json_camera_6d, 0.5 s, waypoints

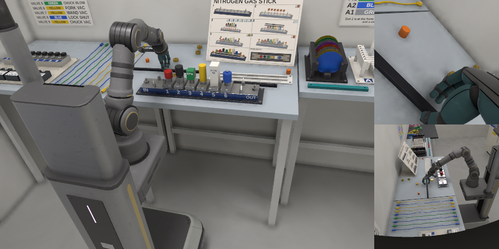R -108 -280 1404, 7 80 60, 27 -59 76, 24, tips 13 21 104, 17 58 105, 3 58 105. Base. Camera 1509, -9 -78 -62
{"arm": {"position": [-0.108, -0.280, 1.404], "rotation": [-0.962, -0.109, 0.252, 0.266, -0.591, 0.761], "gripper": 0.024, "thumb": [0.013, 0.021, 0.104], "index": [0.017, 0.058, 0.105], "middle": [0.003, 0.058, 0.105]}, "base": [0.000, 0.000, 0.000]}

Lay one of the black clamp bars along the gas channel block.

{"arm": {"position": [-0.106, -0.272, 1.412], "rotation": [-0.962, -0.109, 0.252, 0.267, -0.591, 0.761], "gripper": 0.022, "thumb": [0.013, 0.024, 0.105], "index": [0.017, 0.055, 0.105], "middle": [0.003, 0.056, 0.105]}, "base": [0.000, 0.000, 0.000]}
